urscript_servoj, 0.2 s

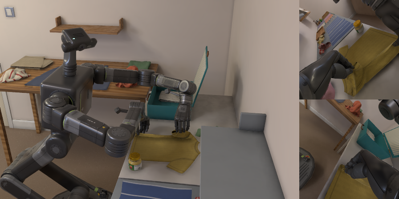R joints 87 24 -91 113 80 -53 -1, 358 68 42, 0 0 -100, 0 100 0, 0, tips 15 41 125, 21 52 126, 4 48 126, -13 47 122, -28 49 109. L joints 88 20 -74 61 107 -79 -61, 573 47 87, 0 4 -100, 16 99 4, 0, tips 13 -43 124, 22 -51 126, 3 -50 126, -12 -47 122, -28 -48 109. Torso joints 208. Base. Camera 636 -1375 951, -13 89 -44, 99 15 0
servoj([1.5167, 0.4191, -1.5807, 1.9795, 1.3930, -0.9171, -0.0127]) # right
rq_move(255) # right
set_thumb([0.015, 0.041, 0.125]) # right
set_index([0.021, 0.052, 0.126]) # right
set_middle([0.004, 0.048, 0.126]) # right
set_ring([-0.013, 0.047, 0.122]) # right
set_little([-0.028, 0.049, 0.109]) # right
servoj([1.5377, 0.3479, -1.2962, 1.0728, 1.8617, -1.3851, -1.0575]) # left
rq_move(255) # left
set_thumb([0.013, -0.043, 0.124]) # left
set_index([0.022, -0.051, 0.126]) # left
set_middle([0.003, -0.050, 0.126]) # left
set_ring([-0.012, -0.047, 0.122]) # left
set_little([-0.028, -0.048, 0.109]) # left
set_torso([0.208])
set_base([0.000, 0.000, 0.0000])

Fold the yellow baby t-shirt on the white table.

servoj([1.4798, 0.4758, -1.5752, 2.0076, 1.3807, -0.8634, -0.0510]) # right
set_thumb([0.021, 0.081, 0.101]) # right
set_index([0.019, 0.027, 0.114]) # right
set_middle([0.005, 0.035, 0.118]) # right
servoj([1.5298, 0.2609, -1.3121, 0.9849, 1.8489, -1.4190, -1.1393]) # left
set_thumb([0.021, -0.081, 0.101]) # left
set_index([0.018, -0.026, 0.113]) # left
set_middle([0.005, -0.037, 0.118]) # left
set_little([-0.028, -0.049, 0.109]) # left
set_base([0.000, 0.000, 0.0001])
